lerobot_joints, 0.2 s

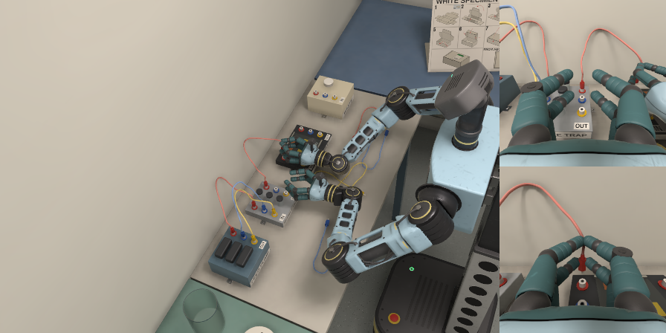R joints 58 20 -99 74 -41 -67 -151, 664 -77 96, 100 -1 5, -1 -100 1, 0, tips 18 -4 132, 19 8 131, -19 10 130, -19 -11 130. L joints 53 32 -97 104 -40 -79 -164, 563 77 119, 100 -1 -2, -1 -100 0, 26, tips 19 21 131, 19 -21 131, -19 -21 131, -19 21 131. Torso joints 685. Base. Camera -4 1067 1615, 38 -51 -77, -88 -45 -13
{"right_j1.pos": 58.4, "right_j2.pos": 19.6, "right_j3.pos": -99.3, "right_j4.pos": 73.7, "right_j5.pos": -40.9, "right_j6.pos": -67.4, "right_j7.pos": -150.7, "right_grip.pos": 0, "right_thumb_x.pos": 18.2, "right_thumb_y.pos": -4.3, "right_thumb_z.pos": 131.6, "right_index_x.pos": 18.6, "right_index_y.pos": 8.2, "right_index_z.pos": 131.2, "right_middle_x.pos": -18.6, "right_middle_y.pos": 9.8, "right_middle_z.pos": 130.2, "right_ring_x.pos": -18.6, "right_ring_y.pos": -11.3, "right_ring_z.pos": 130.5, "left_j1.pos": 53.3, "left_j2.pos": 32.1, "left_j3.pos": -96.6, "left_j4.pos": 104.5, "left_j5.pos": -39.7, "left_j6.pos": -79.4, "left_j7.pos": -164.4, "left_grip.pos": 23, "left_thumb_x.pos": 18.6, "left_thumb_y.pos": 20.7, "left_thumb_z.pos": 131.0, "left_index_x.pos": 18.6, "left_index_y.pos": -21.1, "left_index_z.pos": 130.9, "left_middle_x.pos": -18.6, "left_middle_y.pos": -21.2, "left_middle_z.pos": 130.7, "left_ring_x.pos": -18.6, "left_ring_y.pos": 20.6, "left_ring_z.pos": 131.3, "t1.pos": 685.2, "forward.pos": 0.0, "left.pos": 0.0, "turn_left.pos": 0.0}

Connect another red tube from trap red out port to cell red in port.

{"right_j1.pos": 57.8, "right_j2.pos": 19.3, "right_j3.pos": -99.4, "right_j4.pos": 72.8, "right_j5.pos": -41.7, "right_j6.pos": -67.5, "right_j7.pos": -149.4, "right_grip.pos": 0, "right_thumb_x.pos": 18.2, "right_thumb_y.pos": 28.9, "right_thumb_z.pos": 105.8, "right_index_x.pos": 18.6, "right_index_y.pos": -35.9, "right_index_z.pos": 91.8, "right_middle_x.pos": -18.6, "right_middle_y.pos": -32.9, "right_middle_z.pos": 93.6, "right_ring_x.pos": -18.6, "right_ring_y.pos": 31.0, "right_ring_z.pos": 94.9, "left_j1.pos": 53.3, "left_j2.pos": 32.1, "left_j3.pos": -96.6, "left_j4.pos": 104.5, "left_j5.pos": -39.7, "left_j6.pos": -79.4, "left_j7.pos": -164.4, "left_grip.pos": 23, "left_thumb_x.pos": 18.6, "left_thumb_y.pos": 20.7, "left_thumb_z.pos": 130.9, "left_index_x.pos": 18.6, "left_index_y.pos": -21.2, "left_index_z.pos": 130.9, "left_middle_x.pos": -18.6, "left_middle_y.pos": -21.3, "left_middle_z.pos": 130.6, "left_ring_x.pos": -18.6, "left_ring_y.pos": 20.6, "left_ring_z.pos": 131.2, "t1.pos": 685.1, "forward.pos": 0.0, "left.pos": 0.2, "turn_left.pos": 0.0}
